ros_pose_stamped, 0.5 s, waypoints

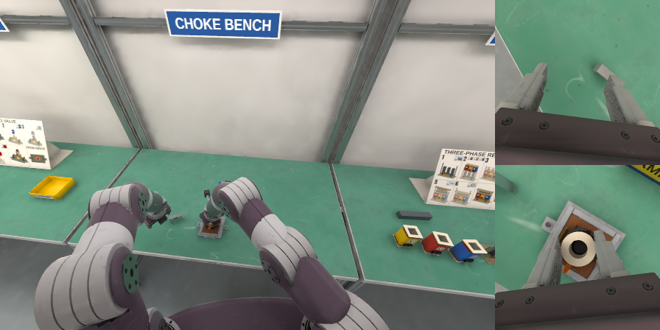R 533 133 69, 37 21 -91, 49 -87 0, 44. L 516 351 125, 31 30 -90, 70 -71 1, 77. Base. Camera 26 -4 889, 72 -5 -69, -7 -100 0
right_pose: {position: {x: 0.5331, y: 0.1331, z: 0.0689}, orientation: {x: -0.945, y: -0.247, z: -0.208, w: 0.055}}
right_gripper: {position: 0.0441}
left_pose: {position: {x: 0.5159, y: 0.3511, z: 0.1247}, orientation: {x: -0.902, y: -0.371, z: -0.205, w: 0.080}}
left_gripper: {position: 0.0775}
base: {forward: 0.0000, left: 0.0000, turn_left: 0.000}

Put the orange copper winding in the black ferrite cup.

right_pose: {position: {x: 0.5353, y: 0.1325, z: 0.0572}, orientation: {x: -0.945, y: -0.247, z: -0.208, w: 0.056}}
right_gripper: {position: 0.0361}
left_pose: {position: {x: 0.5159, y: 0.3512, z: 0.1246}, orientation: {x: -0.902, y: -0.371, z: -0.205, w: 0.081}}
base: {forward: -0.0001, left: 0.0000, turn_left: 0.000}
